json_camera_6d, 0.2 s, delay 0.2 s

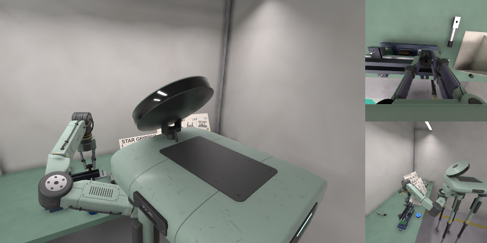R -475 220 1001, -3 94 34, 86 -15 48, 26. Base. Camera 1580, 3 -94 -33
{"arm": {"position": [-0.475, 0.220, 1.001], "rotation": [-0.506, -0.305, 0.807, 0.862, -0.151, 0.484], "gripper": 0.026}, "base": [0.000, 0.000, 0.000]}

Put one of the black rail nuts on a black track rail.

{"arm": {"position": [-0.476, 0.222, 1.002], "rotation": [-0.521, -0.302, 0.798, 0.853, -0.156, 0.498], "gripper": 0.038}, "base": [0.000, 0.000, 0.000]}
